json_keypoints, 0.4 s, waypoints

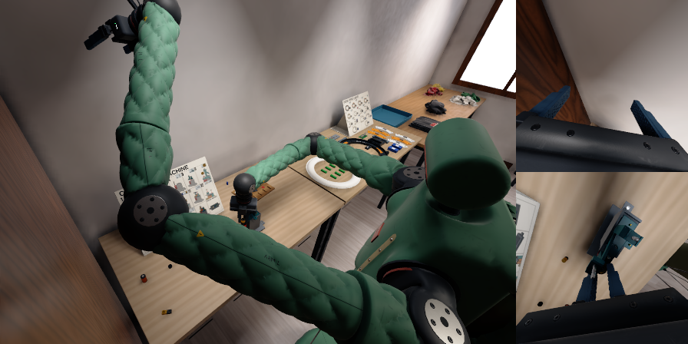R 650 -84 120, 0 -1 -100, -92 -39 0, 19. L 1008 76 789, 87 18 -47, 7 -97 -24, 110. Base. Camera 298 570 950, 33 -73 -60, -89 -46 6
{"right": {"points": [649.2, -83.1, 240.0, 667.4, -76.6, 120.0, 631.6, -91.6, 120.0]}, "left": {"points": [904.0, 54.6, 844.4, 1012.6, 12.8, 773.2, 1003.5, 138.8, 804.0]}, "base": [0.0, 0.0, 0.000]}

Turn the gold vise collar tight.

{"right": {"points": [655.0, -82.4, 239.4, 677.8, -91.6, 119.5, 631.9, -74.9, 119.4]}, "left": {"points": [903.7, 54.5, 844.7, 1012.4, 12.7, 773.5, 1003.2, 138.7, 804.2]}, "base": [0.0, 0.1, 0.000]}
